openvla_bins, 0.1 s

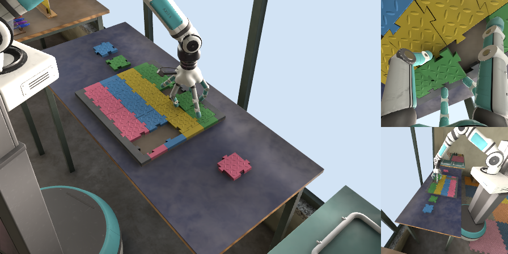R -11 -109 1405, -3 70 71, 77 -44 47, 88, tips 0 -52 147, 107 -35 135, 30 42 147, -30 41 146, -104 -34 137. Base. Camera 938, 3 -71 -70

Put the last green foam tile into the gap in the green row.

127 124 126 128 128 129 147 128 129 128 129 128 127 127 127 128 128 128 128 127 128 128 128 128 128
